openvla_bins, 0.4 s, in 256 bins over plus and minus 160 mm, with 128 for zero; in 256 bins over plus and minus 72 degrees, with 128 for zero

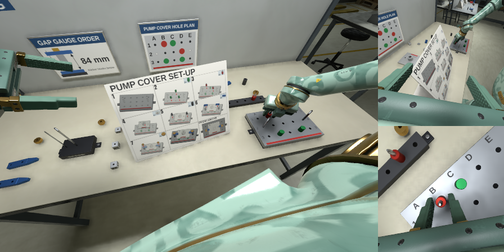R 370 -54 657, 10 30 95, 95 25 -18, 29. L -261 -93 307, 78 -9 62, 45 77 -45, 110. Base. Camera 1391, 0 -59 -80

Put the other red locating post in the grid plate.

128 120 118 128 128 128 68 128 128 128 128 128 128 255 128 128 128
